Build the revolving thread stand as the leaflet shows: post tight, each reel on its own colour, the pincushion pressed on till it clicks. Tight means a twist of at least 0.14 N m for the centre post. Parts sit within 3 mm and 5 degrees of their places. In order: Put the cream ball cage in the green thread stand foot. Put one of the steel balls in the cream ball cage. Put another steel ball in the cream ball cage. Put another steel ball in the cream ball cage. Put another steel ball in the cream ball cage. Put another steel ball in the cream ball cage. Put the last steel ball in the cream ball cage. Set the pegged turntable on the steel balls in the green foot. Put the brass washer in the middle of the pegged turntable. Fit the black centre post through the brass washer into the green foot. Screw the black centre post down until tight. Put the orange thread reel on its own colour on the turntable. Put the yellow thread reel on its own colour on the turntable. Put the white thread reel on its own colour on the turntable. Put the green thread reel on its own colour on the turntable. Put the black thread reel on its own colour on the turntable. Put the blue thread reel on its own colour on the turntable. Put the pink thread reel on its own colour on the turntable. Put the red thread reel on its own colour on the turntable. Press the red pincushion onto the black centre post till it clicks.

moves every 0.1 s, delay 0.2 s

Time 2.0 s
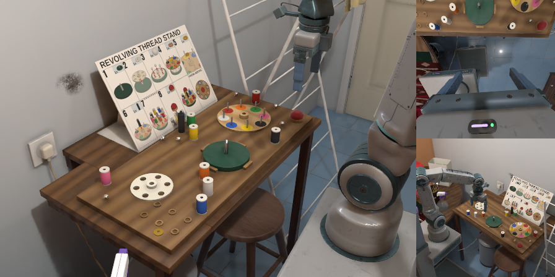C533 R560620504499600500550500587110e597541426

hold
R496501500
R489502499500500500460
R478508498500500500460
R468516497500501500460
R460523496500501500470
R456526495500501500500
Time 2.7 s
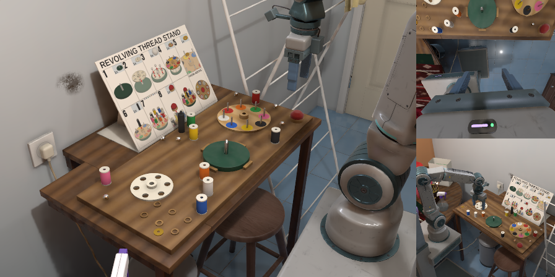C533 R553622503499600500550500587065e595541427

R455527495500502500500
R455528495
R455528496501502500500
R455528496
R455528496500502501500
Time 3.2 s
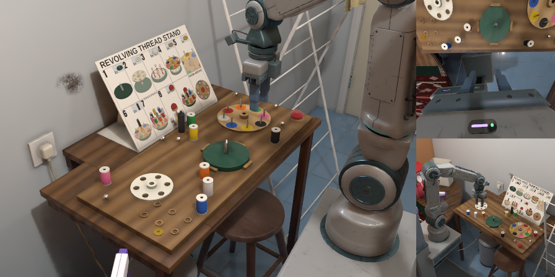C533 R529637500500600500553500585044e579540436

R456528496500502501500
R456529496500502501500
R455528495500502501500
R455528496500502500500
R455528496500502500500
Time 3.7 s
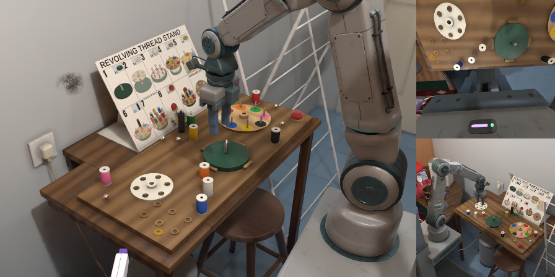C533 R505653497500600500556500583044e558544444

R455529496
R455529495501502501500
R456529496
R456529496500501500500
R460528497500501500500
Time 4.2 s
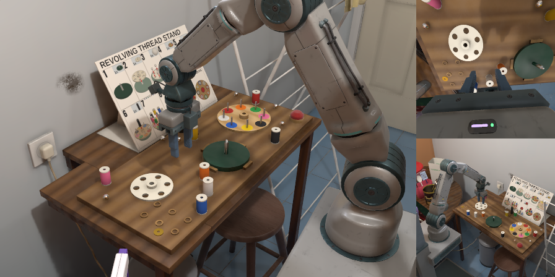C533 R480668494500600500559500581044e536555450

R466527497500501501500
R477522497500501501500
R487516499
R493508500
R498503500
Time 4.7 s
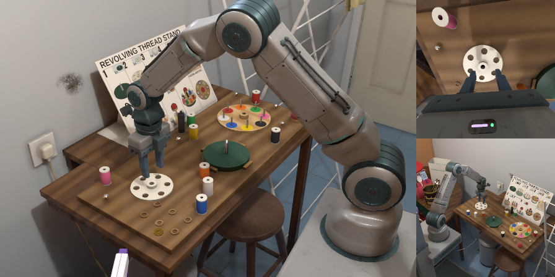C533 R462682492501600500561500580044e519568453

hold
hold
hold
R500501500
R501506498
R502511496
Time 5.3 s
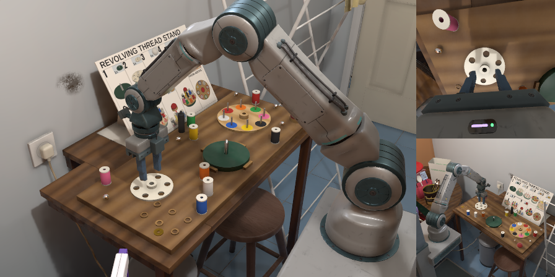C533 R461684492500600500561500580044e517570453

R502516497
R500517499
R500515500
R500509500
R500504500
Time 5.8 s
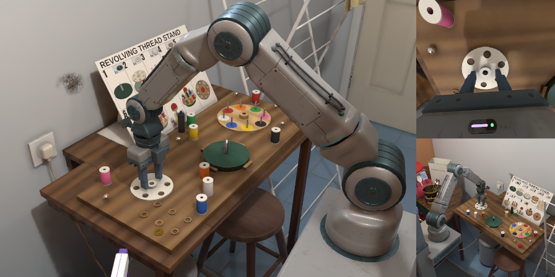C533 R462691491500600500561500580044e515573454

R500502500
hold
R500500500500500500460
R500499500500500500460
R500499500500500500473
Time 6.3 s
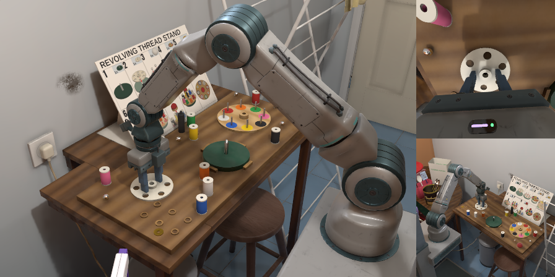C533 R462693491500600500561500580039e514574455

hold
R500500500
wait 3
R501491501
R504481502
R513472508500502500500
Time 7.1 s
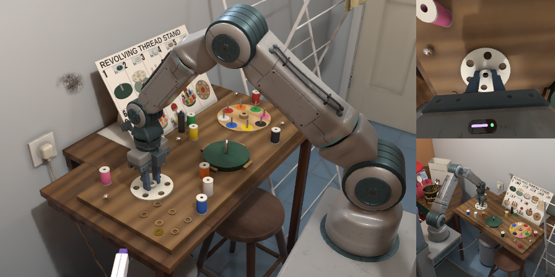C533 R462693491500600500561500580027e514574455

R523467515500504500500
R532470521500505500500e523479500
R538477524500506500500
R541484527500507499500
R543489528500508499500
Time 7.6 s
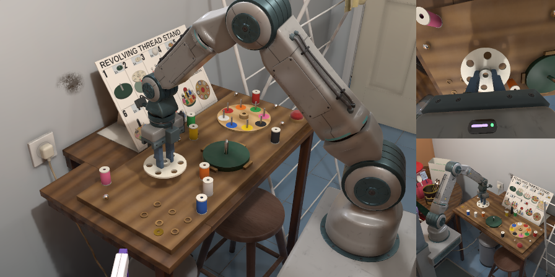C533 R473678499499600500565500576027e523565454

R543492528500508500500
R543493528500508500500
R544495529500508500500
R543497528500508500500
R538500525500506499500
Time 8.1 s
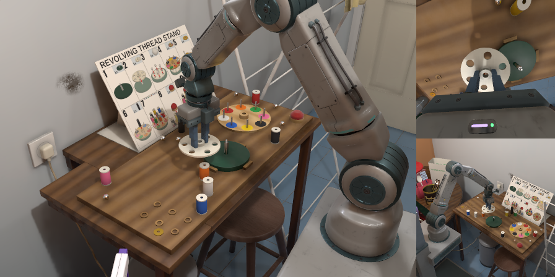C533 R496673514500600500576500565027e535558459

R531503521500504499500
R521506514
R512507507500501500500
R505505502
hold
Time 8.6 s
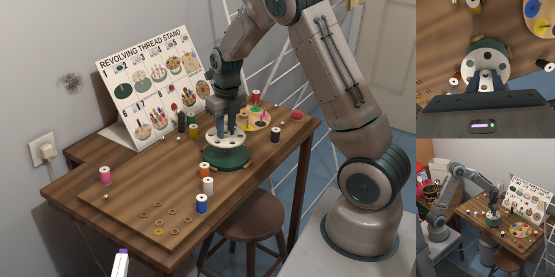C533 R512674525500600500581500559027e541557466

R500500500
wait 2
R500500501
R499502502
R499503502
R499503502
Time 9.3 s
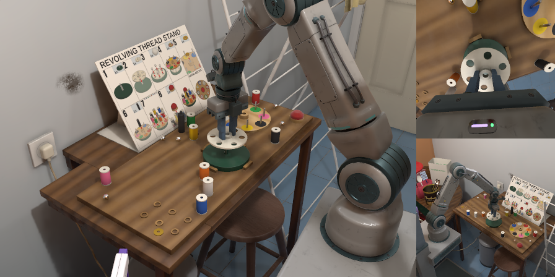C533 R513675526500600500581500559027e541558467

R499503502
R500504501
R500505501
R500505500
R500505500
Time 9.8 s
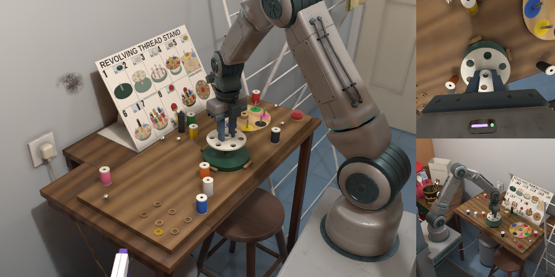C533 R513677527500600500581500558027e540559468

R500505500
R500505500
R500506500
R500506500
R500505500
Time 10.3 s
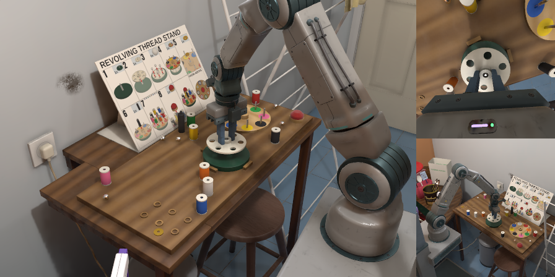C533 R513680527500600500581500558027e539560469

R500505500
R500505500
R500505500
R500505500
R500505500
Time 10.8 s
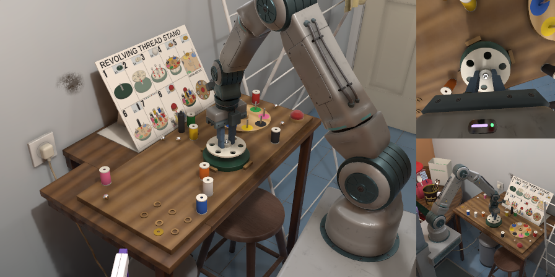C533 R513683527500600500581500558027e538562471

R500505500
R500506500
R500506500
R500505500
R500505500
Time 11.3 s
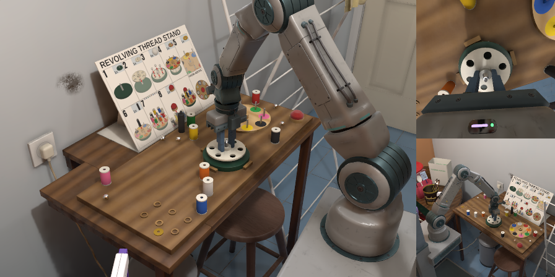C533 R513686527500600500581500558027e537563472

R500505500
R500504500
hold
R500501500
hold
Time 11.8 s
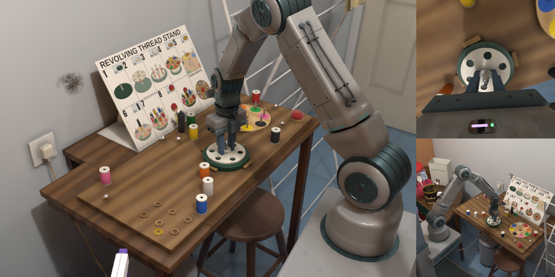C533 R513689527500600500581500558027e536565473

hold
R500500500500500500511
hold
hold
hold
R500498499
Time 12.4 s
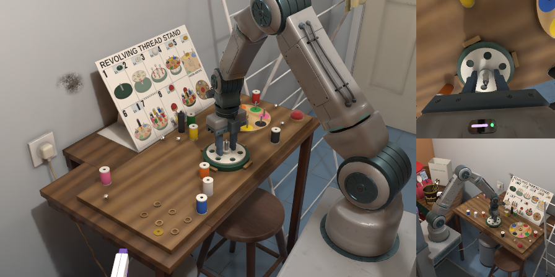C533 R513689527500600500581500558038e536565474

R500492500
R500484500
R496475503500498500500
R491470506500496500492
R481474512500493500500
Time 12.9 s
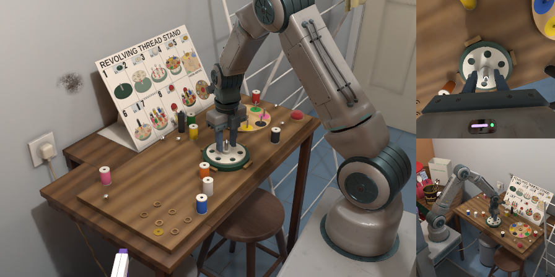C533 R513684527500600500581500559038e537563472

R471481518500491500500
R462490522500489500500
R459497525500487500500
R458501525500486500500
R459503525500486500500
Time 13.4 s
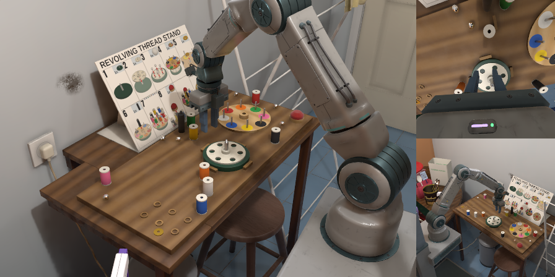C533 R500674535500600500572500569030e536564472

R462509522500488500500e480532517
R468517519500490501500e481533516
R479524512500491501500
R490526507501493501500
R496522503
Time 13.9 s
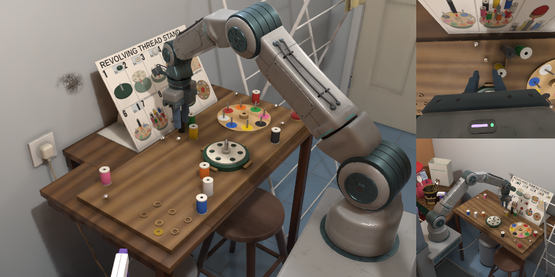C533 R478679547500600499552500585030e525581482

R498515501500498500500
R500507500500499500500
hold
hold
hold
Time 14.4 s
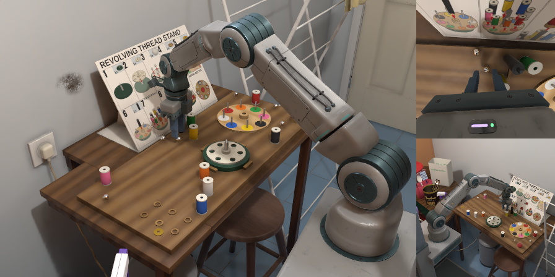C533 R476687548500600500547500588030e522588486

hold
R500507501
R499513502
R499515502
R500511501
R500505500
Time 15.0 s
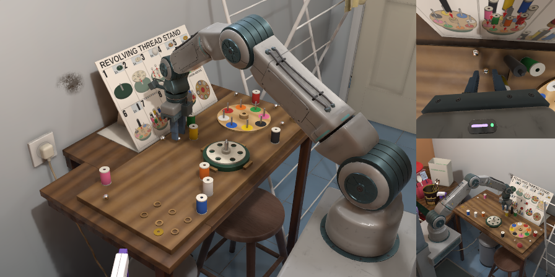C533 R476690549500600500547500588030e521589486

R500502500
R500501500500500500470
hold
hold
hold
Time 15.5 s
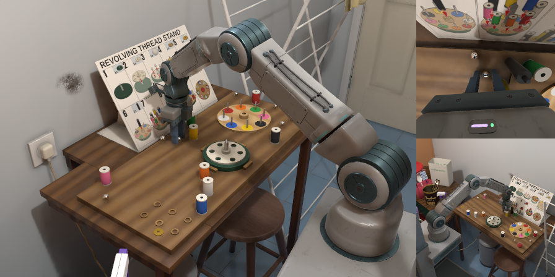C533 R476693549500600500547500588015e521591487

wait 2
R501490499
R503480497500501500500
R510471492500503500500
R518470486500505500500
R528479477500509500500
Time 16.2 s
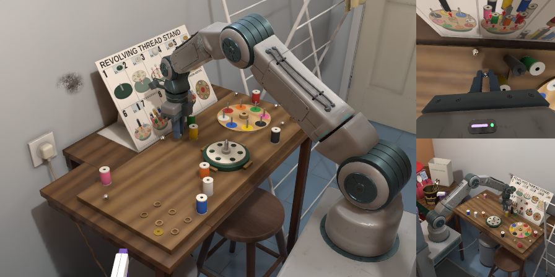C533 R477688548500600500548500588014e522588486

R536492470500512500500
R539503468500512500500
R538509470499512499500
R529514476499509499500
R519515483500506500500
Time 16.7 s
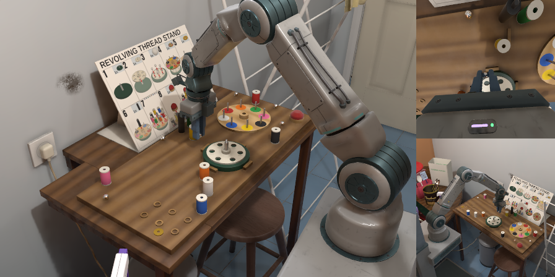C533 R495682534499600501564500577014e530570476

R510513491500503500500
R505511496
hold
R500502500
hold
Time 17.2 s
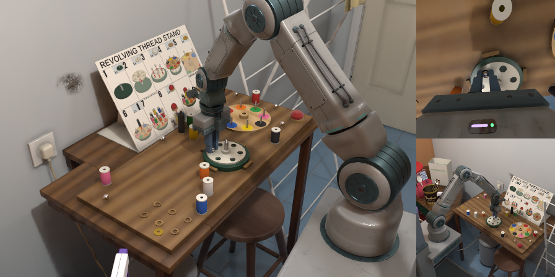C533 R502689528500600500570500572014e532567474

hold
hold
hold
R500500500500500500510
hold
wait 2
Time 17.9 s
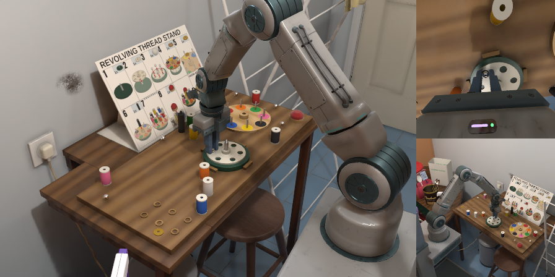C533 R502689528500600500570500572024e532568474

R499496501
R495488503
R486484509500501500506
R473486516
R463491522
R457496526
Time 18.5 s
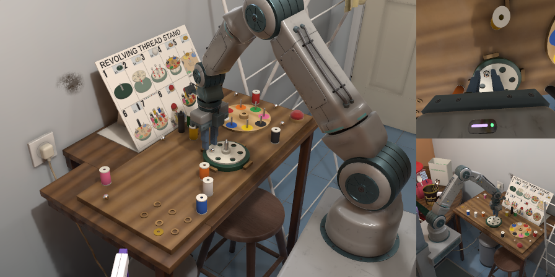C533 R501686529500600500570500572024e532567473

R455501526500501500500
R455504526
R458506525
R464507522
R473509516
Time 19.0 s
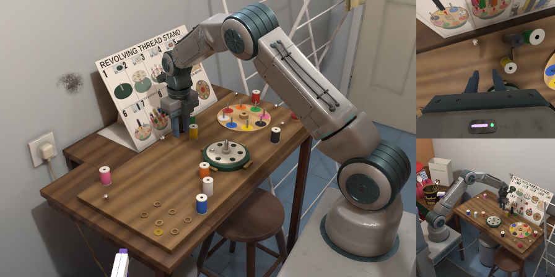C533 R477683543500600500571500571030e522583480

R484509509
R493507504
R498503502
R499500501501501500500
hold
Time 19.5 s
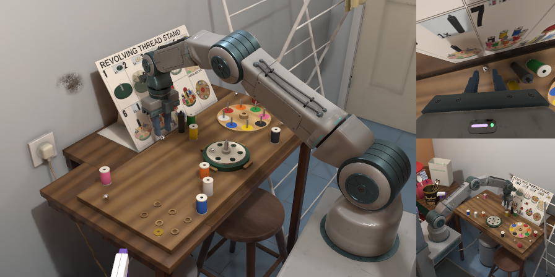C533 R464687550500600500571500571030e516598486

hold
hold
R500507500
R499514500
R499515500
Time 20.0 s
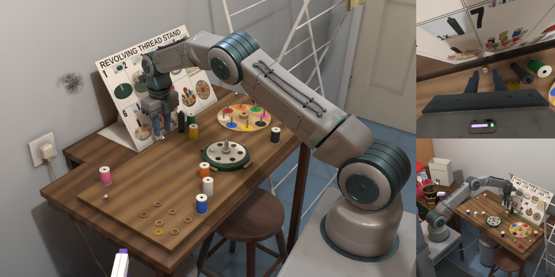C533 R464687550500600500571500570030e516598486

R500511500
hold
hold
R500500500
R500500500500500501470
